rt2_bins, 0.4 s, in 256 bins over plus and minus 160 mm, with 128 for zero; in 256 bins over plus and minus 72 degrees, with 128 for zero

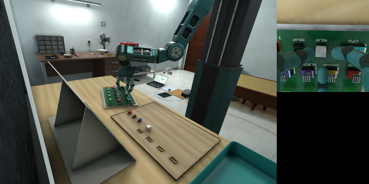R 399 -184 64, -3 -1 -100, 59 80 -2, 32, tips 0 -24 152, 21 12 153, -21 12 153. Base. Camera 681 582 400, -40 -83 -39, -91 41 7

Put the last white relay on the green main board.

0 195 163 140 132 107 86 201 128 128 128 128 128 128 128 128 128 128 128 128
